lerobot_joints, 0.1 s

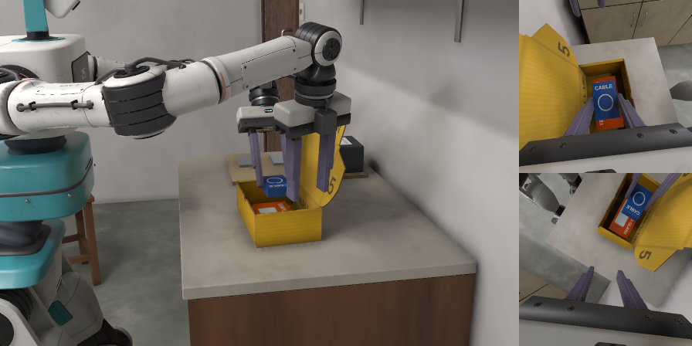R joints 97 43 -85 69 -79 97 -86, 557 -278 996, -1 18 -98, 91 40 6, 55. L joints 79 17 -73 76 -89 75 -30, 534 -53 938, 3 -50 -87, -100 -7 1, 54. Torso joints 337. Base. Camera 342 -1226 1337, 13 94 -31, 99 -14 -2
{"right_j1.pos": 97.2, "right_j2.pos": 43.0, "right_j3.pos": -85.3, "right_j4.pos": 69.4, "right_j5.pos": -79.0, "right_j6.pos": 96.9, "right_j7.pos": -85.9, "right_grip.pos": 43, "left_j1.pos": 79.1, "left_j2.pos": 16.7, "left_j3.pos": -72.8, "left_j4.pos": 76.2, "left_j5.pos": -88.6, "left_j6.pos": 74.8, "left_j7.pos": -30.2, "left_grip.pos": 42, "t1.pos": 337.4, "forward.pos": 0.0, "left.pos": 0.0, "turn_left.pos": 0.0}

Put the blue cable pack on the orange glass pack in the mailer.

{"right_j1.pos": 97.2, "right_j2.pos": 43.0, "right_j3.pos": -85.2, "right_j4.pos": 69.4, "right_j5.pos": -79.0, "right_j6.pos": 96.9, "right_j7.pos": -85.9, "right_grip.pos": 43, "left_j1.pos": 75.4, "left_j2.pos": 15.9, "left_j3.pos": -74.6, "left_j4.pos": 75.2, "left_j5.pos": -91.1, "left_j6.pos": 70.8, "left_j7.pos": -31.4, "left_grip.pos": 38, "t1.pos": 337.4, "forward.pos": 0.2, "left.pos": 0.0, "turn_left.pos": 0.0}
